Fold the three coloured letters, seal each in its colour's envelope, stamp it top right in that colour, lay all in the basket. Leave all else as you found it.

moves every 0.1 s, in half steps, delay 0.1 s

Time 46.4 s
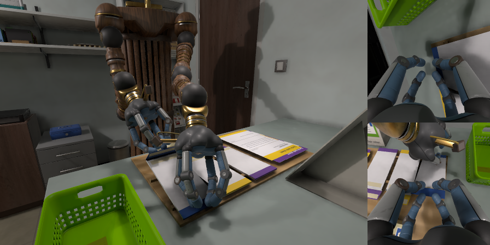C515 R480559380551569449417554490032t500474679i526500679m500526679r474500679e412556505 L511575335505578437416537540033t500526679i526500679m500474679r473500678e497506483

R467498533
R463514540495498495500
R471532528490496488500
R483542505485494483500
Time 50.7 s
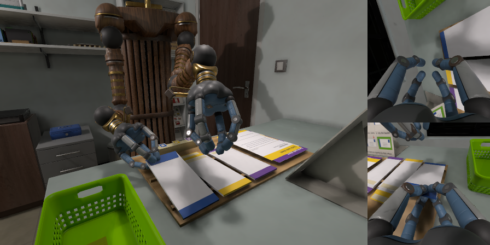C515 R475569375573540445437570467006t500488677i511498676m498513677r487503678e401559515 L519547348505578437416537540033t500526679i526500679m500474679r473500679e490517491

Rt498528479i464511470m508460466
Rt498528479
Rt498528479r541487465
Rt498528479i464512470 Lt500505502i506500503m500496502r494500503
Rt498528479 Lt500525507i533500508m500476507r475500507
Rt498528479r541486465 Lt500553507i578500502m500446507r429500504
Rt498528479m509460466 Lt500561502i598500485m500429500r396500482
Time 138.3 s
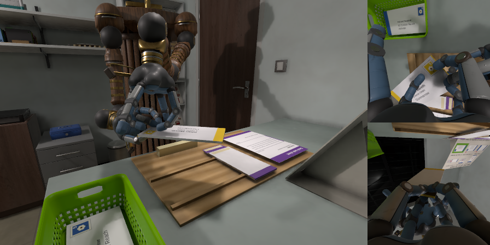C515 R478543381582496444537428559006t500487676i511497676m499512676r488501676e396560522 L477540364498596473404505528035t500527663i631500669m501473664r369500669e481502483

Rt494530476 Li509500493r491500493
Rt494530476 L501498504i505500495r494500495
Rt494530476 Li503500497
Rt494530476 Li502500498
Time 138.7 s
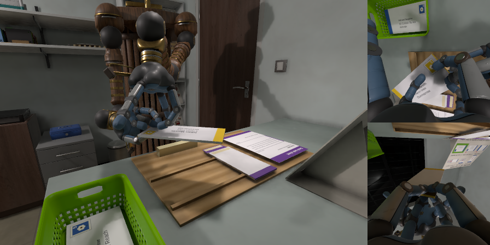C515 R478544381582496444537428559006t500487676i511497676m499512676r488501676e396560522 L478540363499596473404507528032t500526663i644500659m500474663r356500659e481501483

Rt494530476 Lr499500499
Rt494530476 L503496504
Rt494530476
Rt494530476
Rt494530476 L501498504
Rt494530476
Rt494530476 L505500503497500496500
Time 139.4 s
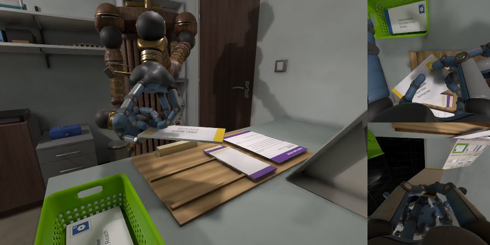C515 R478544381582496444537428559006t500487676i511497676m499512676r488501676e396560522 L478540364499596473404507528032t500526663i646500657m500474663r354500658e481501483

Rt494530476 L513502502496500489500
Rt494530476m516461465 L514504501496500489500
Rt494530476 L509508502
Rt494530476 L505510503
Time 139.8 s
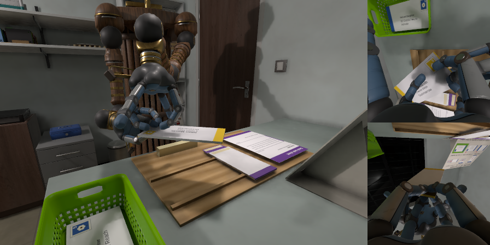C515 R478543381582496444537428559006t500487676i511497676m499512676r488501676e396560522 L480540363505595471405513527032t500526663i646500657m500474663r354500658e481503484

Rt494530476 L503510504
Rt494530476 L503508504
Rt494530476
Rt494530476 L501492504t500501501
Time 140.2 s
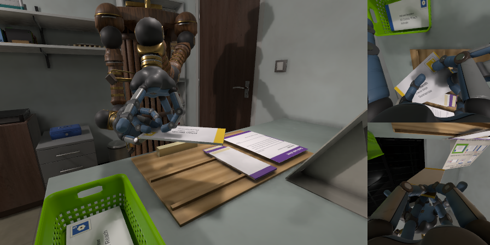C515 R478544381583497444537428559006t500487676i511497676m499512676r488501676e396560522 L480542363505595470405513527031t500525662i646500657m500474663r354500658e481504485

Rt494530476m517461465 L499476504
Rt494530476 L507452505
Rt494530476 L525424501496500503500
Rt494530476 L545414504494500509500
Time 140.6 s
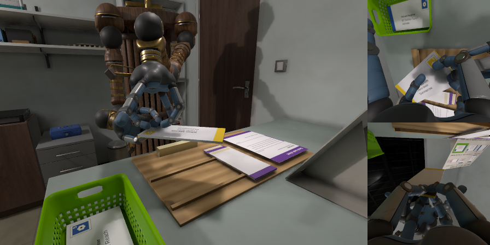C515 R478543381582496444537428559006t500487676i511497676m499512676r488501676e396560522 L481537363505595470405514527032t500526663i646500657m500474663r354500658e481503484

R503498504t494530476 L563420511489500518500
Rt494530476 L567434512488502521500
Rt494530476 L559448509489502518500
Rt494530476 L536466507492500514500
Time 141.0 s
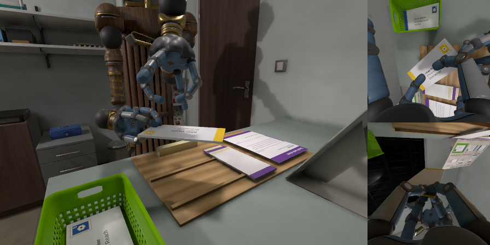C515 R478543381582496444537428559006t500487676i511497676m499512676r488501676e396560522 L493520364494593463404505527032t500526663i646500657m500474663r354500658e486503483

Rt494530476 L515484505
Rt494530475 L503496504
Rt494530475 L500500502500500500500
Rt494530476
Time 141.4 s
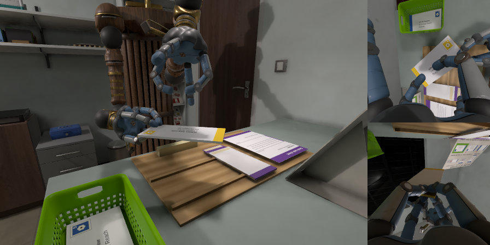C515 R478543381582496444537428559006t500487676i511497676m499512676r488501676e396560522 L497516364489591460404500527032t500526663i646500657m500474663r354500658e488503483

Rt494530476 L503498504
Rt493530476 Lt500503503i498500502m500496503r501500502
Rt493530476 Lt500521513i490500508m500479514r510500508
Rt493530476 Lt500551520i478500516m500455519r523500516
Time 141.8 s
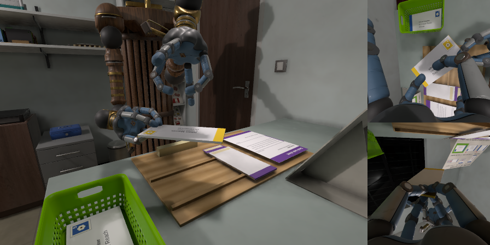C515 R478543381582496444537428559006t500487676i511497676m499512676r488501676e396560522 L497516364489591460404500527033t500526664i646500658m500474663r354500658e488503483

Rt493530476 Lt500565514i470500518m500434514r529500518
Rt493530476 Lt500559502i473500514m500441503r519500510
Rt493530476 Lt500536495m500458496r514500504
Rt493530476
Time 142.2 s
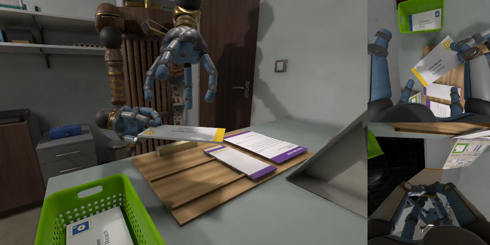C515 R478543381582496444537428559006t500487676i511497676m499512676r488501676e396560522 L497516364489591460404500527163t500593683i617500676m500411683r384500678e488503483

Rt493530476
Ri466523470m517461464r536479467 Lt500501500
hold
Rt493530476i465522470 L509500515497500496500t500491500i494500500m500506500r506500500e493510507
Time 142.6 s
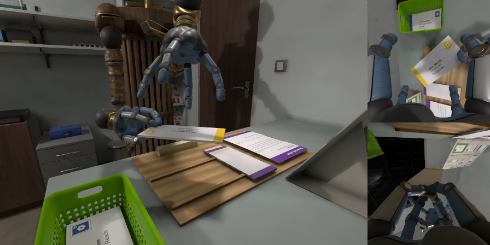C515 R478543381582496444537428559006t500487676i511497676m499512676r488501676e396560522 L497516364489591460404500527195t500610679i610500679m500391679r390500679e488503483

Rt493530476 L523504534492498491500t500487500i489500500m500512500r512500500
R495496493500504502500t493530476 L537508556487498486500t500489500i489500500m500512500r512500500
R485492472503516504500t493530476 L550512572482500479500t500492500i489500500m500511500r512500500
R474490450505528505500t493530476 L556514581480508471500t500495500i489500500m500511500r512500500
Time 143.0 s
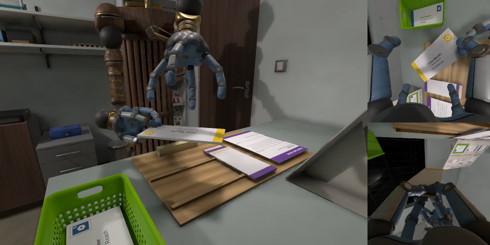C515 R477544380582497443538429558006t500487676i511497676m499512676r488501676e396560521 L502517371494589454404507526177t500598679i599500679m500402679r402500679e487512488

R465492433506536509500t493530476 L556516583482518467500t500496500i489500500m500512500r512500500
R460490428508538509500t493530476 L556516579483522465500t500495500i489500500m500511500r512500500
R463488432508538509500t493530476r536479468 L552516572485524464500t500493500i489500500m500512500r512500500
R465490435506536509500t493530476 L545514567487526466500t500492500i489500500m500512500r512500500
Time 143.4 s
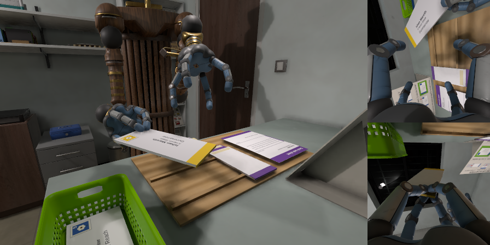C515 R469542365566504425554429544006t500487676i511497676m499512676r488501676e398560518 L515520388509580441412534533157t500591679i586500679m500415679r416500679e493532506

R466490437505536507500t493530476 L541516566490524467500t500491500i489500500m500512500r512500500
R468490439507536507500t493530476e536490463 L539516564490520469500t500491500i489500500m500512500r512500500
R468490437508534509500t493530476 L537518566490518469500t500491500i489500500m500512500r512500500
R473492434513532514500t493530476 L536522573489516472500t500491500i488500500m500512500r512500500
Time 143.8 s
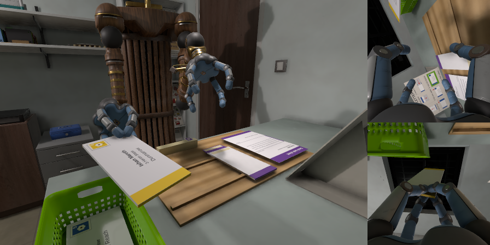C515 R460541350544511411568430525006t500487676i511497676m499512676r488501676e403558511 L524523401516571431431558544131t500580679i573500679m500429679r430500679e499546523

R479494433520530519500t493530476 L537524577487510476500t500491500i488500500m500512500r512500500
R496496448528520521500t493530476 L535526579486502482500t500489500i488500500m500512500r512500500
R509504460533510524500t493530476 L529528580486494488500t500488500i487500500m500512500r512500500
R518514466535506524500t493530476 L525528579483486497500t500488500i487500500m500512500r512500500
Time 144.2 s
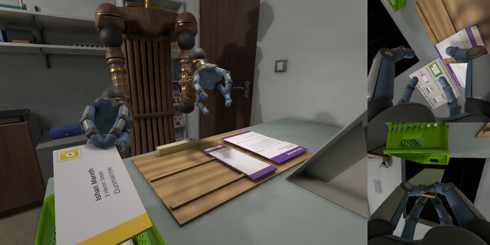C515 R456541336524528407578438502006t500487676i511497676m499512676r488501676e413553498 L532528417523561424447573542105t500568679i559500679m500444679r445500679e504556547

R519522470530504519500t493530476 L521530578481478506500t500488500i487500500m500512500r512500500
R516530479518500511500t493530476 L518532576480474512500t500487500i487500500m500513500r512500500
R511534484509500506500t493530476 L516532576479472516500t500487500i487500500m500513500r512500500
R508528490t493530475 L514532577475470519500t500487500i486500500m500513500r512500500
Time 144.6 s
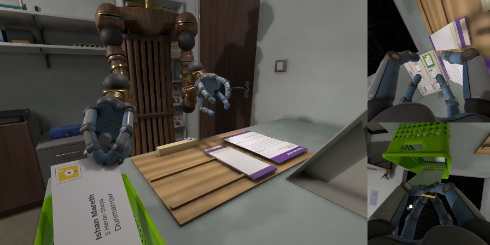C515 R460547329517549415586450489006t500487676i511497676m499512676r488501676e422545485 L538535434533551420440576524075t500552679i543500679m500458679r459500679e506561574

R505518495502500502500t493530475 L514530577475470519500t500487500i493500500m500506500r506500500
Rt493530475 L516532576477472517500t500487499i493500499m500505499r505500499
R500500500t493530475 L516532576478478510500t500497499i495500498m500505498r505500498
Rt493530475 L516532576480484504500t500490495i481500492m500519492r519500492
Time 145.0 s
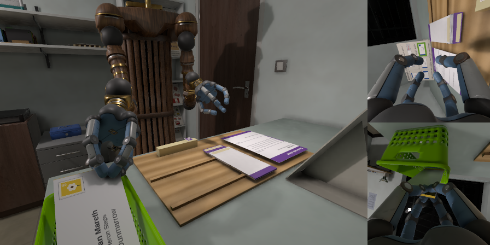C515 R461552327516552416587452487006t500487676i511497676m499512676r488501676e422544483 L542541451544542420427568495047t500536679i532500680m500469679r469500679e508559600

Rt493530476 L516530572486490499500t500497500i499500500m500501500r501500500e501468602
Rt493530476 L513524559489494496500t500498501e501470581
Rt493530475 L510518541493498495500t500501503
Rt493530475 L504510520t500496498i494500497m500506497r506500497
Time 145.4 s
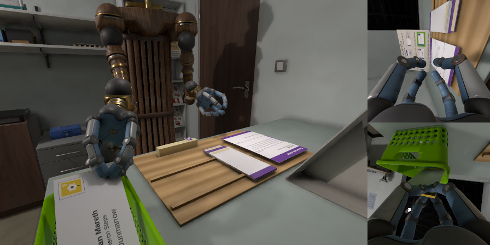C515 R461551327516552416587452487006t500487676i511497676m499512676r488501676e423544483 L546547466550533420427566481035t500530678i525500677m500475677r475500677e508552623

Rt493530475 L499502506500500498500t500486493i478500489m500522489r521500489
Rt493530475 Lt500499500i502500501m500498501r498500501
Rt493530475 Lt500504503
Rt493530475
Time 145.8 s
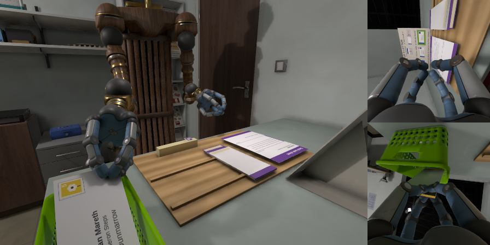C515 R461552327516552416587452487006t500487676i511497676m499512676r488501676e423544483 L547549469551531420428567480017t500522674i515500673m500486672r485500672e508550627

Rt493530475
Rt493530476 L498498500
R496498501t493530476
Rt493530475
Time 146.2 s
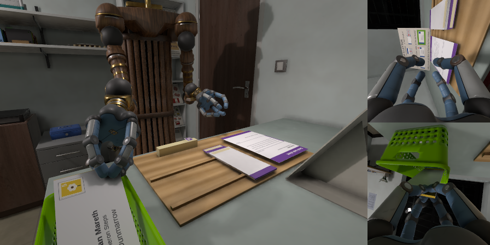C515 R461552327516552416587452487006t500487676i511497676m499512676r488501676e423544483 L547549469551531420428567480037t500529679i528500679m500472678r472500678e508550627

Rt493530475
Rt493530475
Rt495527480i466516472m511462467r535486471
Rt498512493i485507490m504484490r516494490
Rt500499500i500500501m501500500r500499500
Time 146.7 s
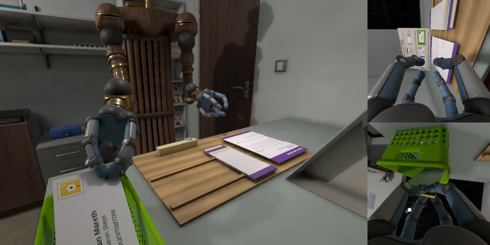C515 R461552327516552416587452487006t500487676i511497676m499512676r488501676e422544483 L547549468551531420428567480037t500529679i528500679m500472679r472500678e508550627

Ri501500500m500501500r499500500
Rt500499500i502501500m501501500r499499500
Rt500499499i502501499m501501499r499499499
Rt500496499i505502499m501504499r496499499
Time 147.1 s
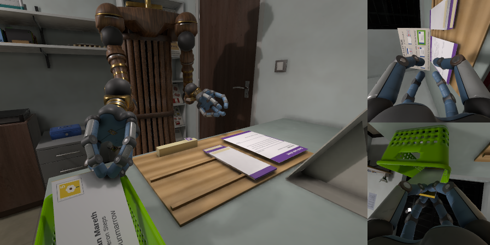C515 R461552327516552416587452487012t500484677i513496677m498515677r485502677e422544483 L547549468551531420428567480037t500529679i528500679m500472679r472500678e508550627

Rt500490500i513503501m502511500r489498500
Rt500488502i515504502m502513502r487497502
Rt500493502i510503502m501509502r491499502
R500498502502500498500t500499502i503501502m500503502r497500502
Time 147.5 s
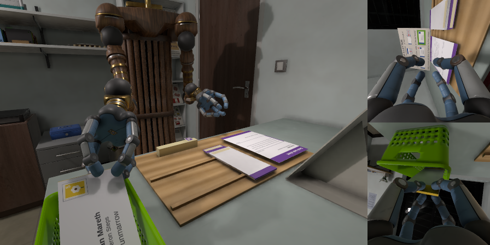C515 R461552327516552416587452487033t500473678i526499678m500525678r475500677e422544483 L547549468551531420428567480037t500529679i528500679m500472679r472500678e508550627

R500506490516506489500t500500501i501500501m500501501r499500501
R498516476532510478500t500507496i489500495m500489495r510500495
R494522481540504486500t500501500i499500500m499500500r500499500e526450434
R485524497539492501500t500499501m500502501r498500501e517452438
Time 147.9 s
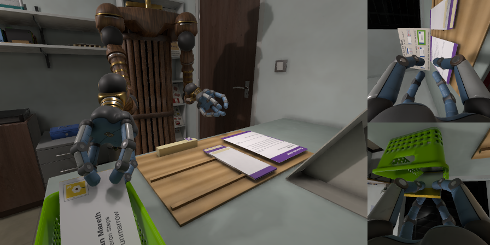C515 R461555324518563424581446475027t500476677i523500677m500522677r477500676e425540477 L547549468551531420428567480037t500529679i528500679m500472679r472500678e508550627

R481514510538484509500t500497502r495500503
R480506514537484511500
R483494515526488509500
R485486519513494506500
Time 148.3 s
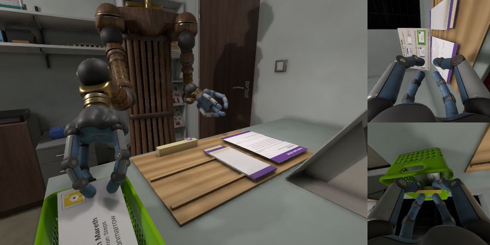C515 R457559326521582446586459471034t500473679i527500679m500527679r473500679e427530465 L546549468551531420428567480037t500529679i528500679m500472679r472500678e508550627

R486474521
R488462521
R492470514
R497486505
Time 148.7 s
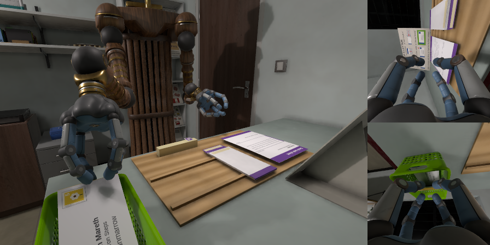C515 R454553331520584449587461471034t500473679i527500679m500527679r473500679e426529464 L546549468551531420428567480037t500529679i528500679m500472679r472500678e508550627

hold
hold
R509476515500502498500t500501500i499500500m500499500r501500500 L500504502500502500500
R520454529501504494500 L503508504500504500500
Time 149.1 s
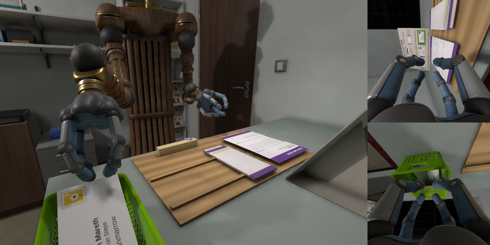C515 R454552331520584449587461470034t500473679i527500679m500527679r473500679e426529463 L546549468551531419428567481037t500529679i528500679m500472679r472500678e508550627

R532438543500506492500 L505512505500510500500
R545436553500506490500 L507516505500514500500
R562452560497508486500 L509516504500518500500
R573474564495510483500 L509516504500522500500
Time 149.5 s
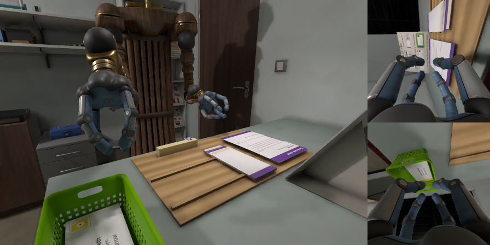C515 R463539340524582448583455467032t500474679i526500679m500526679r474500679e430531467 L548552469544531416427567487037t500529679i528500679m500472679r472500678e511549630

R579488564492512481500e525532558 L509516506498524500500
R579492564492512481500e522532563 L509516506498526500500
R580492566490512479500 L507514505500526498500
R579492564490514479500 L507514503500522498500
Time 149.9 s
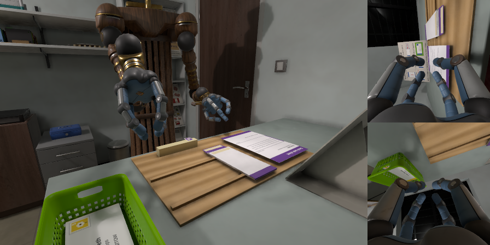C515 R481536354530575440572442463032t500474679i526500679m500526679r474500679e435537479 L549556469527531409426567500037t500529679i528500679m500472679r472500678e523544636

R577492565490514479500 L507514503500520500500
R577492565488512480500 L506512501500516500500
R579496562490512479500 L504512499500512500500
R581498560492512477500 L502512500
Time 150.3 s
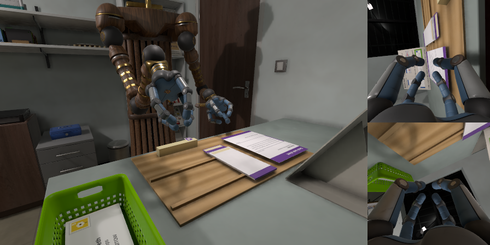C515 R499534368534564431558428461032t500474679i526500679m500526679r474500679e436544493 L551559469515531406426567510037t500529679i528500679m500472679r472500678e539537639

R582500556496510476500 L502512500
R583506550502510477500 L500512498500496500500
R587512541508508476500 L498512498500490500500
R588518534512508475500e534488516 L498510498500486498500
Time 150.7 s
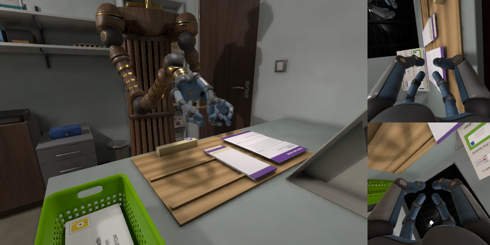C515 R519535379538558428541419457032t500474679i526500679m500526679r474500679e437547502 L552562469515531406426567510037t500529679i528500679m500472679r472500678e540537639

R587522530516506477500 L497510496500482498500
R589524530520502478500 L497510496500478500500e416534477
R588524526523500479500 L495510495500476500500
R588524526525500481500 L495508495500474500500
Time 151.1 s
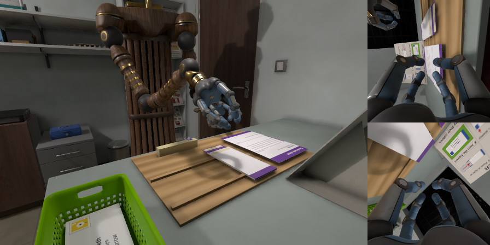C515 R540541385545559434525420445032t500474679i526500679m500526679r474500679e445544504 L552565468529530409426567499037t500529679i528500679m500472679r472500678e523544636

R586522526527498481500 L497508494500476500500
R586522526527498483500 L497508494502478500500
R588522526528496487500 L497508496502480500500
R590522526528496487500 L497508496500484500500
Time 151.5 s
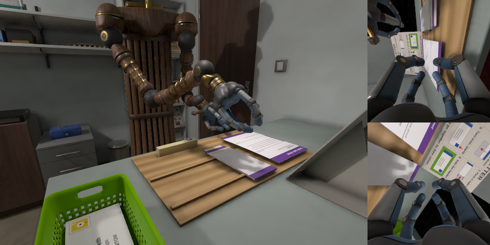C515 R560547391554565446515430430032t500474679i526500679m500526679r474500679e454537502 L552567467545531416427567486037t500529679i528500679m500472679r472500678e505549629

R588522526526498487500 L497508494500488500500
R586524526524500489500e552448486 L499508496500492500500
R579532522521500492500 L500508498
R572540515517500493500 L500508498
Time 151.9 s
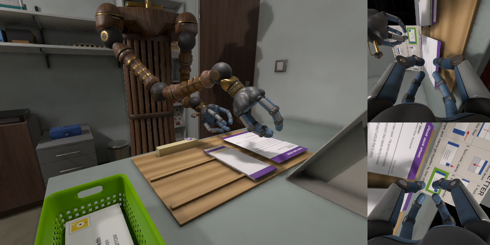C515 R581553397560569460509444418032t500474679i526500679m500526679r474500679e466527498 L553569466551531420429567480037t500529679i528500679m500472679r472500678e498551625

R556550504511498496500 L500508498
R542554496 L500506498
R528556495
R519552494
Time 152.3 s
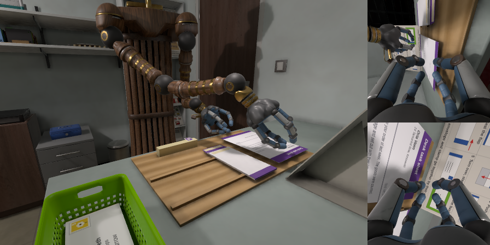C515 R594565398561571465508450414032t500474679i526500679m500526679r474500679e472517493 L553571465551531420429567480037t500529679i528500679m500472679r472500678e498551624

R509540496
R500528498
R494520499
R494514501 L496498501
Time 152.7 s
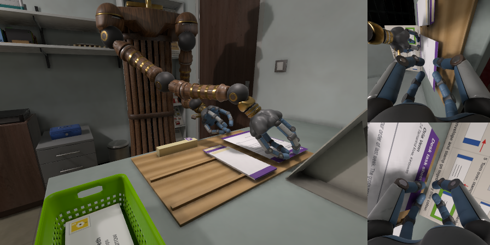C515 R596574397562570465509450414032t500474679i526500679m500526679r474500679e474513490 L553571465551531420429567480037t500529679i528500679m500472679r472500678e498551624

R496506501500500500500
hold
hold
hold
hold
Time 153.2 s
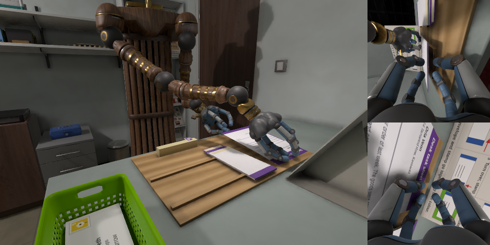C515 R596575397562570465509450414032t500474679i526500679m500526679r474500679e474513489 L553571465551531420429567480037t500529679i528500679m500472679r472500678e498551624

hold
R494498501
L496498499
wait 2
L498498502
